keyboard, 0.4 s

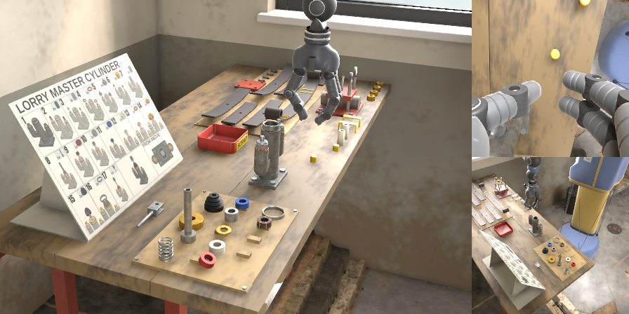R 198 495 1360, 1 100 1, 95 -1 -32, 21, tips 0 -22 176, 15 22 177, -15 21 178. Base. Camera 629, 1 41 91, 100 -2 0

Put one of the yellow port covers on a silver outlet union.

> d5 f64 w2 e3 j1 thumb 0 -8 4 index 0 6 2 middle 0 7 2 B 0 0 -0.1
